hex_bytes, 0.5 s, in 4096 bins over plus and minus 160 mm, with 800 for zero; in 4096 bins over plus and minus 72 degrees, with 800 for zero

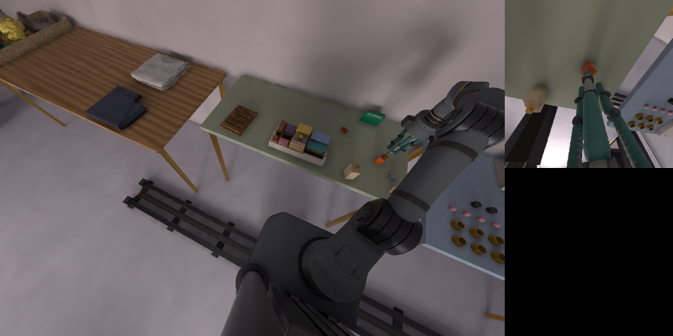R 643 648 427, -1 100 -1, 79 1 61, 29. Base. Camera 753, 0 89 46, 100 0 0

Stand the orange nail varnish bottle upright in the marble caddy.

7ED80B813800800800C6A800800800
